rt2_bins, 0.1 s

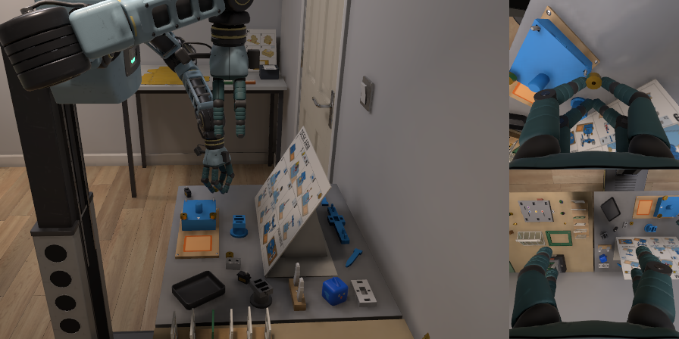R 342 -337 1292, 0 0 -100, 0 100 0, 112, tips 19 -66 131, 19 66 131, -19 66 131, -19 -66 131. L 322 149 892, 10 -14 -99, 69 72 -3, 16, tips 19 15 131, 19 -17 131, -19 -8 131, -19 4 131. Base. Camera 329 -1145 1572, 7 90 -43, 100 -7 2

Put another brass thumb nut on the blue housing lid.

0 128 128 128 128 128 128 0 128 128 128 128 128 128 128 128 128 128 128 128 128 128 128 128 128 128 254 128 126 127 128 131 127 128 130 127 128 126 126 128 128 128
